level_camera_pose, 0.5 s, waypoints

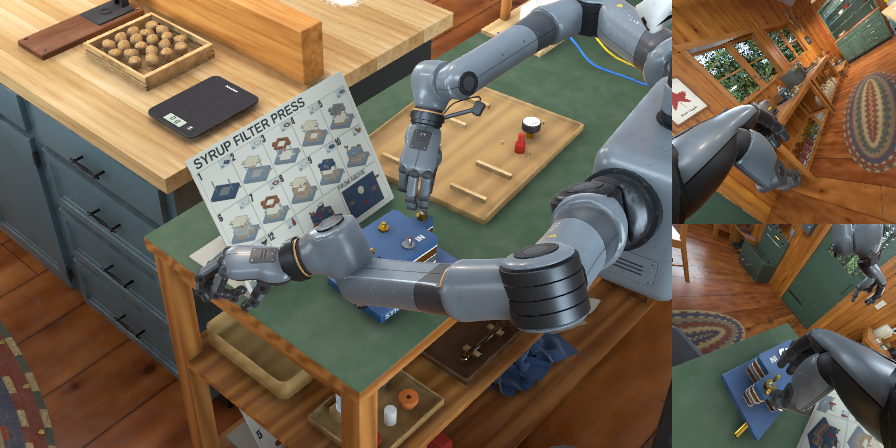R 139 1133 1405, 0 100 0, -36 0 -93, 34, tips 17 21 123, 26 72 125, 6 72 125, -13 41 67. L -194 1028 1038, -44 90 1, 90 44 -9, 46, tips 17 -15 124, 26 -78 125, 6 -78 125, -13 -40 67. Base. Camera 1294, -2 65 76, 100 3 0
R535783601500600500464500407034t500500500i500500500m500500500r500500500 L452757510456590501590544491046t500500500i500500500m500500500r500500500 B500500500

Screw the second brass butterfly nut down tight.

R535784602500600499521499402034r500499500 Lm500500501
